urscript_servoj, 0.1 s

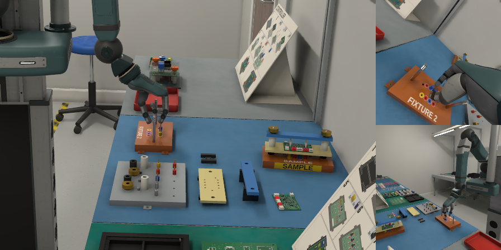R joints -83 41 135 -37 0, 99 438 59, 1 7 -100, 13 99 7, 8, tips 15 30 124, 15 63 125, 6 43 74. Torso joints 748. Base. Camera 1737 320 679, -93 12 -36, 11 99 4
servoj([-1.4474, 0.7239, 2.3542, -0.6488, 0.0028])
rq_move(234)
set_thumb([0.015, 0.030, 0.124])
set_index([0.015, 0.063, 0.125])
set_middle([0.006, 0.043, 0.074])
set_torso([0.748])
set_base([0.000, 0.000, 0.0000])

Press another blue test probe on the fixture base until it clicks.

servoj([-1.4472, 0.7429, 2.3440, -0.6530, 0.0018])
rq_move(232)
set_index([0.014, 0.064, 0.126])
